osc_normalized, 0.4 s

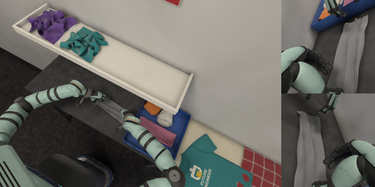R 521 -91 883, -1 0 -100, 72 70 0, 36, tips 13 15 105, 17 63 106, 4 64 106. L 539 100 884, 0 0 -100, -67 74 0, 37, tips 13 -15 104, 18 -64 105, 4 -65 105. Base. Camera 268 -220 1776, 45 11 -89, 46 -88 12

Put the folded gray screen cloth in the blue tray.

[0.044, -0.015, 0.010, 0.024, -0.019, 0.383, 0.17, 0.001, 0.012, 0.000, 0.000, 0.000, 0.000, 0.000, -0.007, 0.000, 0.059, 0.066, 0.015, -0.041, -0.018, -0.434, 0.20, 0.001, 0.006, 0.000, 0.000, 0.002, 0.000, 0.000, 0.000, 0.000, 0.000, 0.000, 0.000]
